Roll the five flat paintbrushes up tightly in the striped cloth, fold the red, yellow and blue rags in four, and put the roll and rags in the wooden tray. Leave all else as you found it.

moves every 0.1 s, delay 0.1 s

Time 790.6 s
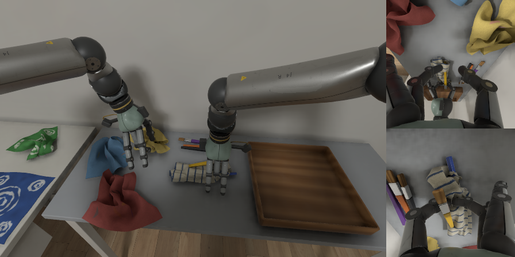C541 R520632351500600500492500400000t500492629i523589640m500509631r477582643e576526310 L466610361534594498507499600030t500525645i523398629m500477647r477398630e394534305

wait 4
Rt500502499i500503498m500496498r500501500
Rt500493506i500504497m500506506r500507496
Rt500475514i500510492m500524514r500513491
Rt500463514i500508494m500533514r500516488
Rt500468509i500508494m500533509r500514490
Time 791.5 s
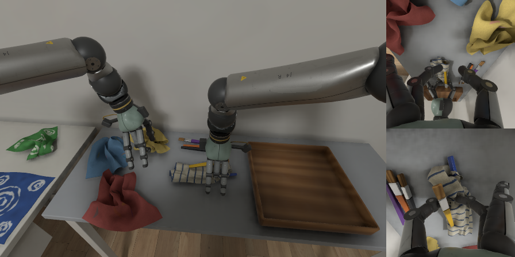C541 R520632351500600500492500400025t500480639i523593637m500522641r477591638e576526310 L466610361534594498507499600030t500525645i523398629m500477647r477398630e394534305

Rm500526504
Rt500490501i500504496m500519501r500504497
Ri500504496m500512500
Rm500505499
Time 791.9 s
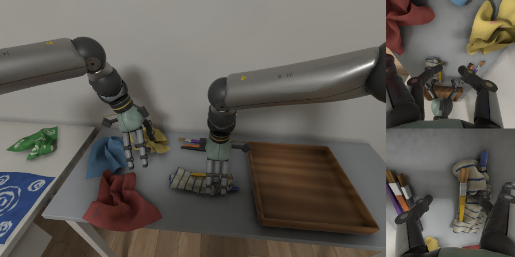C541 R520632352500600500492500400082t500453645i523598633m500553647r477603629e576525310 L466610361534594498507499600030t500525645i523398629m500477647r477398630e394534305

Ri500502498m500501500
Ri500505496m500497500
Rm500495500
Rm500493500
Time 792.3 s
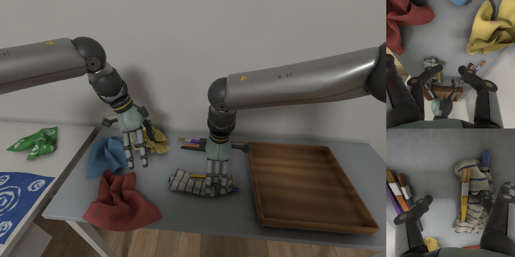C541 R520632351500600500492500400083t500454645i523598633m500554647r477602630e576526310 L466610361534594498507499600030t500525645i523398629m500477647r477398630e394534305

Rm500493500
Ri500502498m500494500
hold
hold
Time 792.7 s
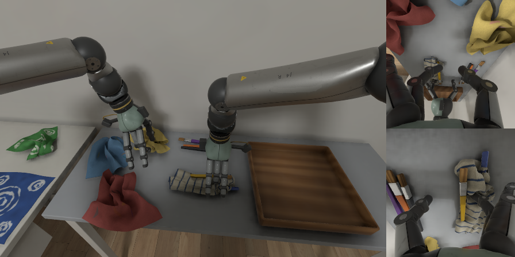C541 R520632351500600500492500400076t500453645i523601630m500547647r477602630e576526310 L466610361534594498507499600030t500525645i523398629m500477647r477398630e394534305

Ri500502498
hold
Ri500503497
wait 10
R501499499
R501498499
R501496499
R501493499
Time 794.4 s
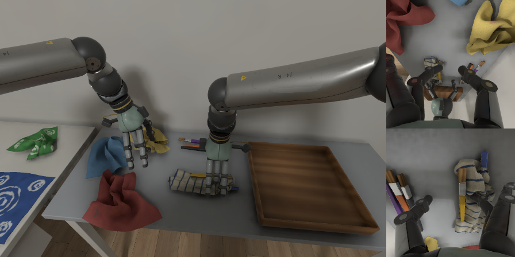C541 R520632351500600500492500400075t500453645i523601631m500546647r477602630e576525310 L466610361534594498507499600030t500525645i523398629m500477647r477398630e394534305

R501490499
R500488499
R500486499
R501484499
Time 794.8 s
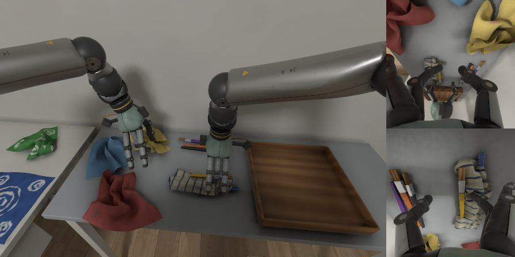C541 R520628352500600500492500400075t500453645i523601631m500546647r477602630e576523310 L466610361534594498507499600030t500525645i523398629m500477647r477398630e394534305

R501482499
R501482498
R501484498
R501487499
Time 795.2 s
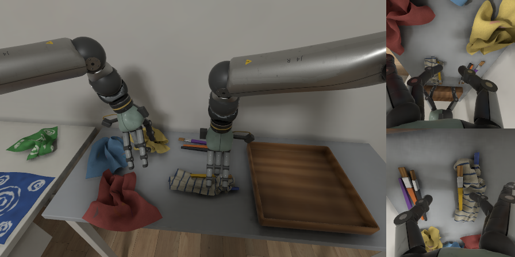C541 R520621352500600500492500400075t500453645i523601631m500546647r477602630e577519308 L466610361534594498507499600030t500525645i523398629m500477647r477398630e394534305

R501491499
R500494499
hold
hold
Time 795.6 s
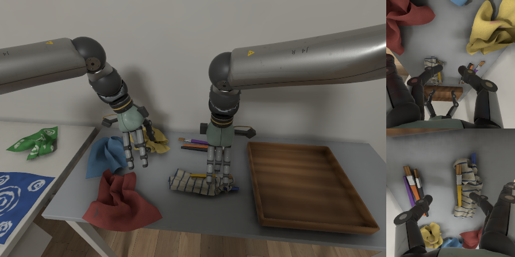C541 R520617352500600500492500400075t500453645i523601631m500546647r477602630e577517307 L466610361534594498507499600030t500525645i523398629m500477647r477398630e394534305

hold
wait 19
R501500499t500502499i500502498m500497498 L502500497499501501500t500497500m500504500
R502501498t500506494m500493493 L503501495t500493500m500507500
R502502497t500509490m500491489 L506503493499500502500t500490500m500510500
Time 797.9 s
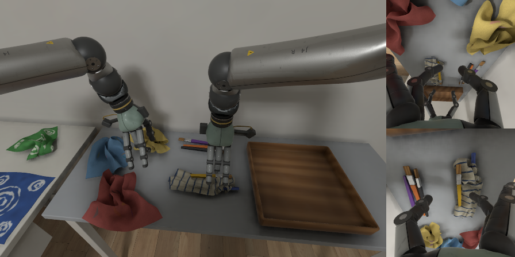C541 R520617352500600500492500400074t500454645i523600631m500545646r477602630e577517307 L466611361534594497508500600029t500524645i523398629m500477647r477398630e394534306

R502503496t500510486m500490486 L509505490499500503500t500495500m500506500
R501504496t500511489m500490491 L512507488499501503500t500495500m500505500
R502505496m500490495 L513508486499501504500t500498500m500504499
R502505496500501500500m500490499 L513508486498500504500t500495498i500503503m500508497r500502501
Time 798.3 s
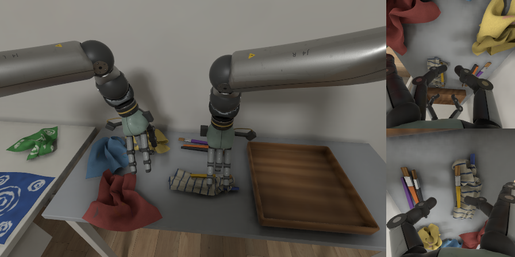C541 R521619350500600500492500400048t500466632i523600632m500531632r477602630e577518307 L469613357531595496508502600013t500517645i523398629m500486647r477398630e396534307

R502505495t500503499m500494499 L514508486498500504500t500498500i500499500m500501500r500500499
R502506494t500503500m500495499 L513508486498501504500t500498499i500500501m500503499r500500499
R502505495t500505502m500497500 L512508486498501504500t500501501i500499499m500497501r500498498
R502505495t500502501m500499500 L512508486498501504500t500500501r500499500
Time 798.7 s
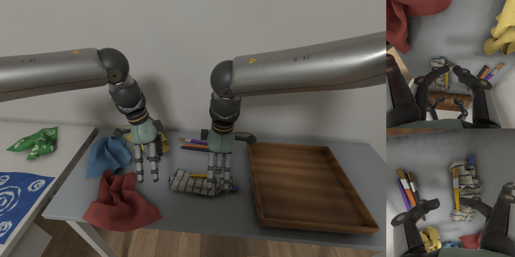C541 R521621349500600500491500400034t500471628i523600632m500523631r477602630e579519307 L475617352525597493509505599006t500514644i523398629m500490646r477399630e401535310

R501505495t500504499i500502498m500497498r500499500 L513508486498501504500
R501505496t500501500i500503497m500499500r500501499 L513508486499500504500r500500501
R501505496500501500500t500504500e497501501 L513508486499500504500e518495507
R502506496t500502500i500503497m500497500r500502498 L512508487498501504500e519489506
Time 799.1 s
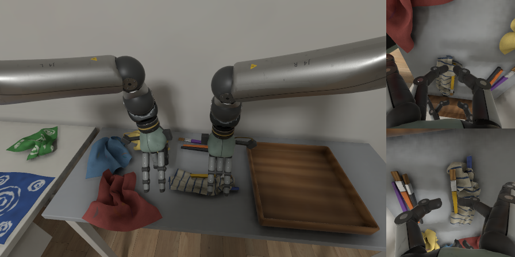C541 R522624347500600500491500400027t500475629i523599632m500520630r477600632e579521308 L480621346519598490509509599008t500514645i523397629m500488646r477397629e406535314

R501505497500500500500t500505498i500500499m500492497r500499501 L512508487498501504500r500499499
R501506497t500502500i500503497m500501500r500502498 L510512489498501503500r500498498
R501506498i500502498m500503501r500504496 L508515492499500502500
R500506499i500506495r500504496 L504515496
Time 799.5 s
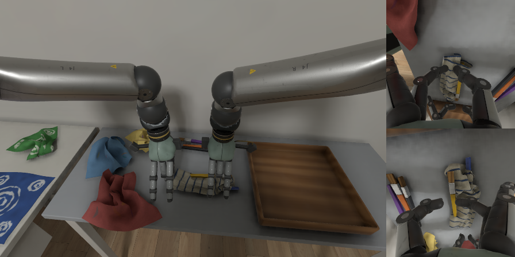C541 R522627346500600500491500400020t500478628i523597634m500516629r477599632e579521308 L485626341513598487510512599008t500514645i523397629m500488646r477399631e413533316

R500505499r500504496 L502514497
R500503499i500504496r500503498 L501509498r500497497
R500501499i500502498 L501505499
L500502500
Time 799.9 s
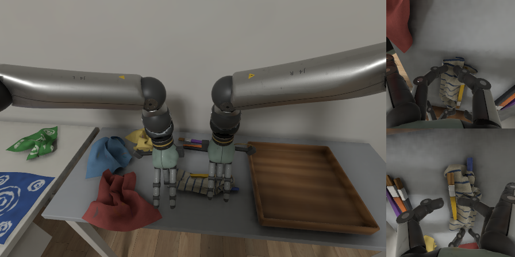C541 R522629346500600500491500400024t500478629i523601630m500520630r477600631e579523309 L486632340513598486510513599008t500514645i523397629m500488646r477399631e415537318

hold
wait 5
L501500499
hold
L501501498
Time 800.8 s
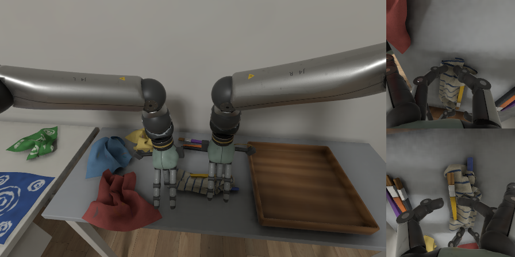C541 R522629346500600500491500400024t500478629i523602630m500520630r477602629e579523309 L486632340513598486509512599008t500514645i523397629m500488646r477399631e415537318

L500501498
hold
L500501499
hold
hold
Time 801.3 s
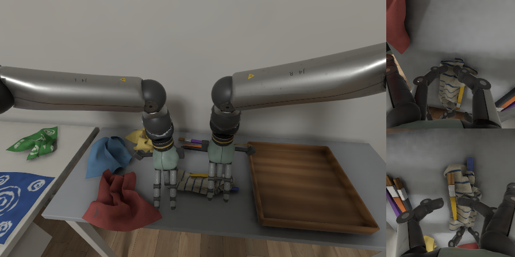C541 R522629346500600500491500400024t500478629i523602630m500520630r477602629e579523309 L486633340513598487509512599007t500513645i523397629m500488646r477399631e415537318

L500500498
hold
Lt500501500
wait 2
R500501499498500500500
R500502498496500500500
R500504498494500501500
R500506498491500501500
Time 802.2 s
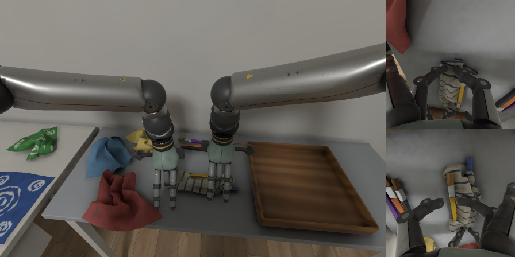C541 R522630346500600497491497400024t500478629i523602630m500520630r477602629e578524309 L486633340513598487509512599008t500514645i523397629m500488646r477399631e415537318

R500509498491500501500
R499510499492500501500
R500510498495500500500
R501509498 Lt500501501
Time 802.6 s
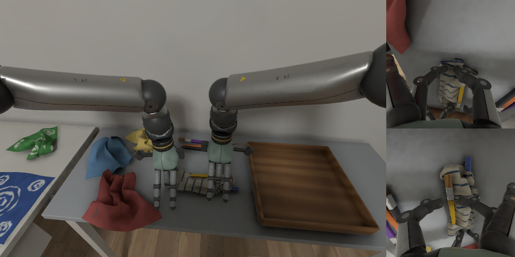C541 R521634346499599484491484402024t500478629i523602630m500520630r477602629e574528311 L486633340513598487509512599007t500513645i523397629m500488646r477399631e415537318

R500507499
R500504499
hold
hold
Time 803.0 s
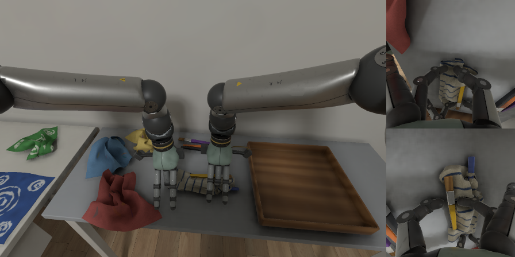C541 R521637345499598482491482402024t500478629i523602630m500520630r477602629e573530312 L486633340513598487509512599008t500514645i523397629m500488646r477399631e415537318

hold
Rt500504500m500497500
Rt500505500m500495500
hold
Rt500504500m500495500
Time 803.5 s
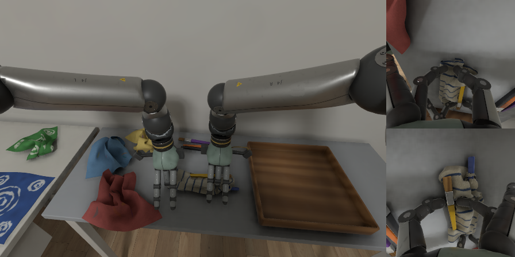C541 R521637345499598483491483402018t500482629i523602630m500517630r477602629e574530312 L486633340513598487509512599007t500514645i523397629m500488646r477399631e415537318

Rt500503500
Rt500499500m500499500 Lt500502500
Rt500501499i500498501m500497499r500498502
Rt500502498i500494505m500495497r500494505
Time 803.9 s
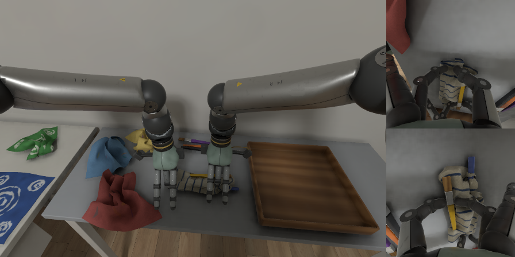C541 R521637345499598483491483402013t500483629i523602630m500514630r477602629e574530312 L486633340513598487509512599008t500514645i523397629m500488646r477399631e415537318

Rt500503498i500494505
Ri500494505m500495498r500494505 Lt500501501
Ri500494505r500494505 Lt500499500i500501501m500503499r500498498
Ri500493505r500493505 Lt500495498i500504503m500508497r500501500
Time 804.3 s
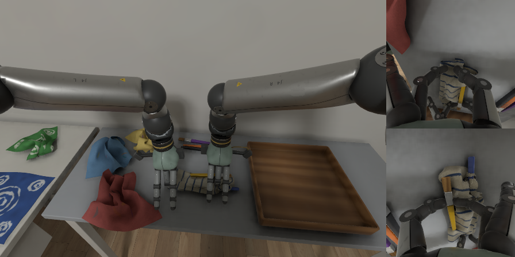C541 R521637345499598483491483402011t500484628i523595635m500512630r477596635e574530312 L486633340513598486509512599008t500514645i523397629m500488646r477399631e415537318

Rt500503499i500493504r500495503 Lt500492497i500506505m500512495r500504503
Li500506505m500509497r500506505
Ri500495503r500496502 Lt500497499i500506505m500503499r500505504
Ri500495503r500494503 L501500499t500504502i500495496m500493503r500491492
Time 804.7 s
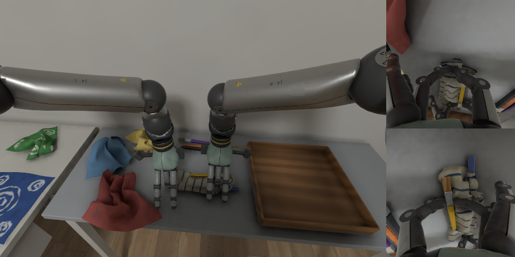C541 R521637345499598483491483402011t500484628i523587640m500512630r477590639e574530312 L486633340513598486509512599000t500509643i523403634m500495644r477407637e415537318

Ri500495503m500495498r500494503 Lm500493503r500491492
Rr500495503
Lt500504502r500494495
Lt500504501i500499499
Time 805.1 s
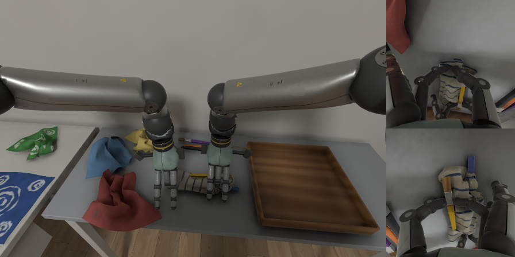C541 R521637345499598483491483402011t500484628i523583643m500512630r477583642e574530312 L486633340513598486509512599004t500511644i523398630m500489647r477403634e415538318

Lt500505501r500496496
L500501499r500497498
Lt500504502
L500500499t500504502
hold
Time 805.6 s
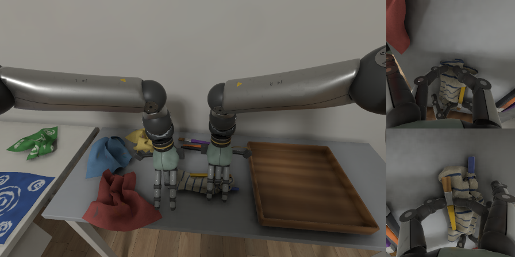C541 R521637345499598483491483402011t500484628i523582643m500512630r477582643e574530312 L486633340513598487510512599006t500513644i523398629m500489647r477397629e415538318

Lt500504502
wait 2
R502499499
R504498499
R507497499 L500500499
R509497498 Lt500504501
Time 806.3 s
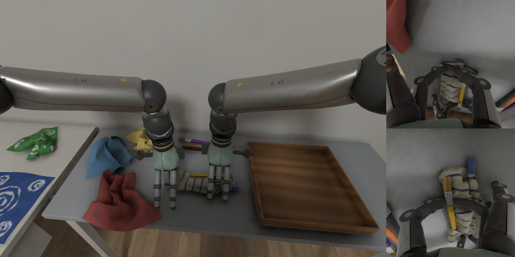C541 R522637345499598483491483402011t500484628i523582643m500512630r477582643e574530312 L486633340513598487510512599007t500513645i523398629m500489647r477398630e415537318

R511497498
R512497498
R513497498 Lt500503501
R513497498
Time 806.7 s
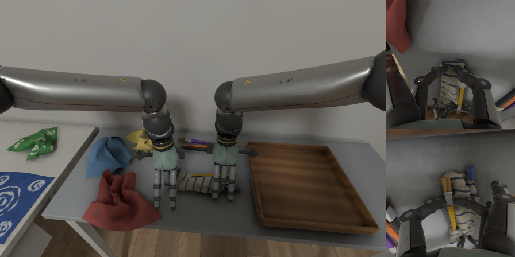C541 R526636345499599483491483402011t500484628i523582643m500512630r477582643e578529311 L486633340513598487510512599008t500515645i523398629m500489647r477398630e415537318

R512496499
R512496499 Lt500502501
R512497499t500503499
R512498498
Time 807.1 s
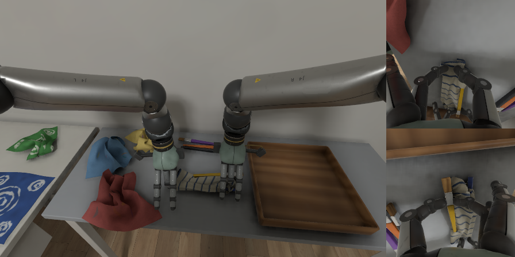C541 R532634345499599483491483402010t500484628i523582643m500512630r477582643e582528310 L486633340513598487510512599008t500515645i523398629m500489647r477398630e415537318

R511498498 Lt500501501
R508498499m500495498
R505498499
R503498499
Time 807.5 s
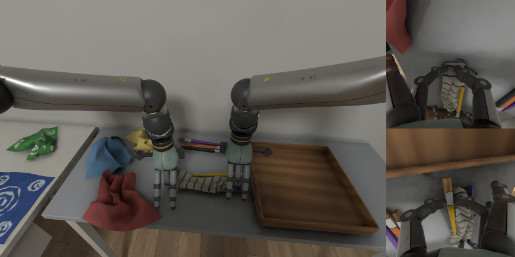C541 R536634345499598483491483402010t500485629i523582643m500512630r477582643e585527309 L486633340513598487510512599008t500515645i523398629m500489647r477398630e414537318

Rm500496498r500501499 Lt500501500
Ri500501499r500502499 L500500499
Ri500503498r500503498
Rt500502499i500504498m500497499r500503498
Ri500504498r500504498 L500501499
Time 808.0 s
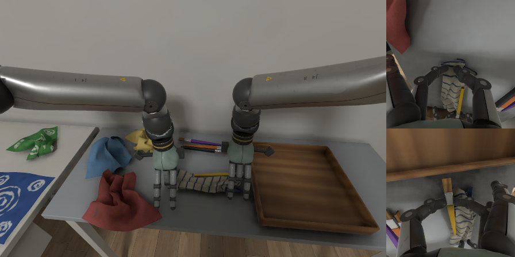C541 R537634345499598483491483402010t500484629i523583642m500511630r477584642e586527309 L486633340513598487509512599008t500514645i523398629m500489647r477398630e415537318

Ri500503498
R499500499i500503498r500503498 L500500499t500500501
Ri500503498r500502498
Ri500503498m500497499r500503498
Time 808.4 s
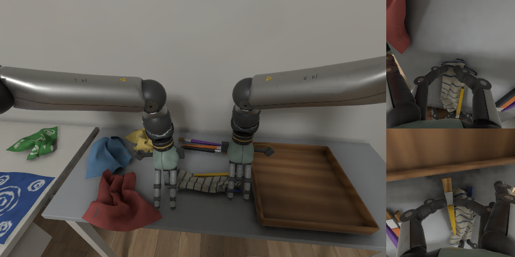C541 R537634345499598483491483402010t500484629i523587640m500512630r477588640e586527309 L486633340513598487509512599008t500514645i523398629m500489647r477398630e415537318

Ri500503498r500503498 Lt500501500
Ri500503498r500503498 Lt500501500
Rt500501500m500498499r500503498
Rt500502499i500503498m500497498
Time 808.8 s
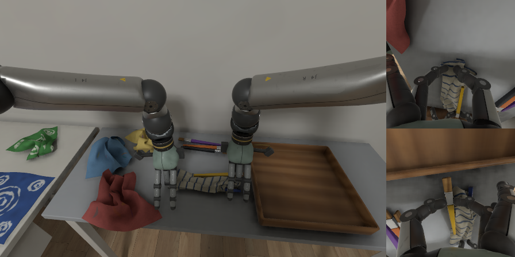C541 R537634345499598483491483402010t500484629i523591638m500512631r477591638e585527309 L486633340513598487509512599007t500514645i523398629m500489647r477398630e415537318

R500497500t500503499i500499501m500495497r500499501
R500496502i500496503r500495503
R500493504t500504498i500494504r500494504
R500491507i500493504m500495498r500494504
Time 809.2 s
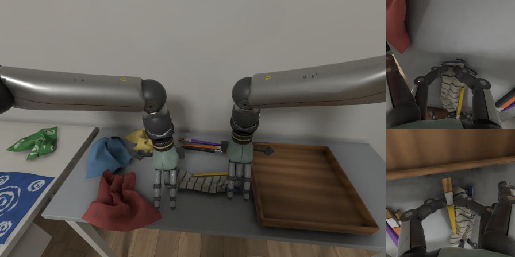C541 R536633345499598483491483402010t500484629i523591638m500511630r477591638e585527309 L486633340513598487509512599007t500514645i523398629m500489647r477398630e415537318

R497493510502500500500r500495503
R493496513504500500500i500496502r500496502
R491498514505500500500
R490500514506501500500e489499502
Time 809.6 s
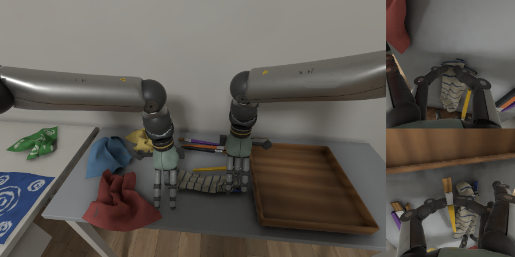C541 R535630350499599485491485402009t500485629i523584642m500512630r477584642e583526309 L486633340513598487509512599007t500514645i523398629m500489647r477398630e415537318

R490500513506501500500e489499502
R490500513506500500500 Lt500501500
R491501514506500500500i500499501r500499501
R491501514506500499500
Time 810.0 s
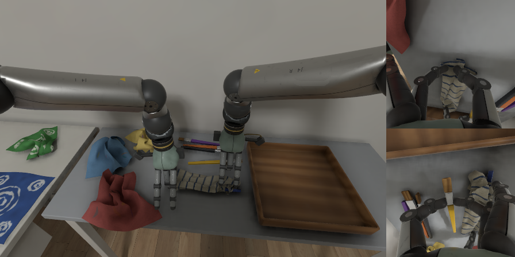C541 R531630356499600494490494401009t500485629i523583642m500512630r477583642e579525310 L486633340513598487509512599007t500514645i523398629m500489647r477398630e415537318

R491504512
R491508510502500500500
R493510508
R496511505
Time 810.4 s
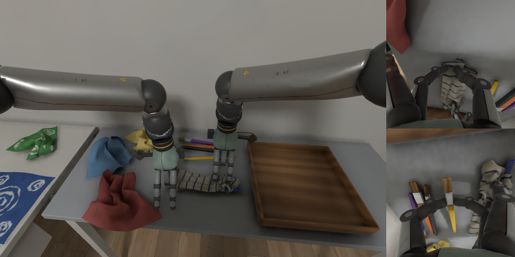C541 R526633362500600499490499401009t500485629i523583643m500512630r477582643e574527311 L486633340513598487509512599007t500514645i523398629m500489647r477398630e415537318

R498508502501500500500
R499505500
R500504499
hold
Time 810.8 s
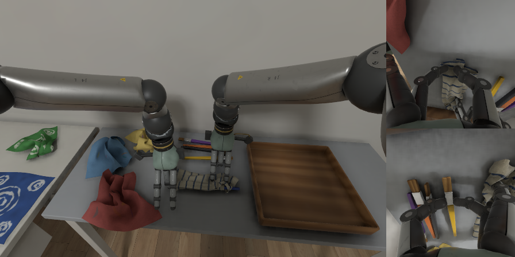C541 R525636364500600499490499400009t500485629i523585642m500512630r477583643e571530313 L486633340513598487509512599007t500514645i523398629m500489647r477398630e415537318

hold
R500499499501500500500
hold
L500500499t500500501
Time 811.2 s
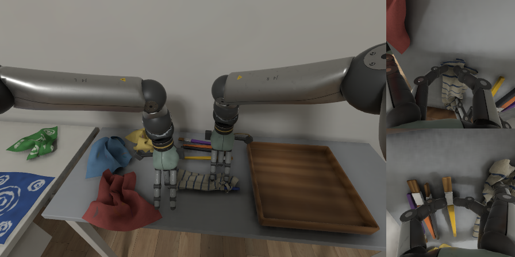C541 R525636364500600498490498401009t500485629i523585642m500512630r477583643e571530313 L486633340513598486509512599007t500514645i523398629m500489647r477398630e415537318

hold
R500499499500500500500
hold
hold
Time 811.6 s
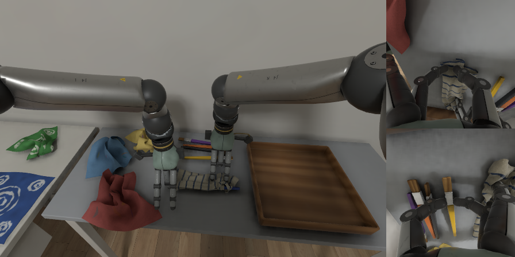C541 R525636364500600498490498400009t500485629i523584642m500512630r477583643e571530313 L486633340513598487509512599007t500513645i523398629m500489647r477398630e415537318

Lt500501500
hold
R501500499t500503499i500499500m500496498r500501499
Rt500499499i500507496m500501499r500508495
Rt500494500i500513491m500507500r500516490
Rt500493501i500513491m500509500r500518487 Lt500502501
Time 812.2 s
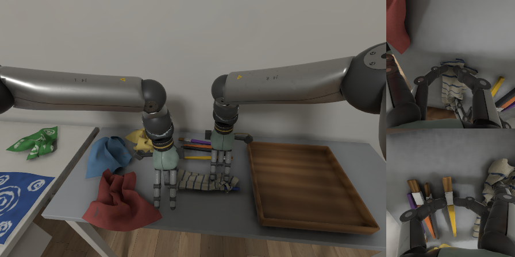C541 R525636364500600498490498400011t500484629i523588640m500513630r477587640e571530313 L486633340513598487509512599007t500513645i523398629m500489647r477398630e415537318

Rt500494501i500513490m500508501r500512491
Rt500496500
Rm500502500r500504496
R500499499t500499500r500502498
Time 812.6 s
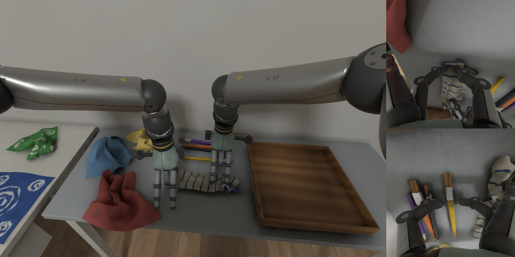C541 R525636364500600498490498400026t500478629i523602630m500521631r477601631e571530313 L486633340513598487509512599007t500514645i523398629m500489647r477398630e415537318

hold
Rr500503497 Lt500502500
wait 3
R500499499501500500500
R500497498502500500500
R500493498 Lt500501501
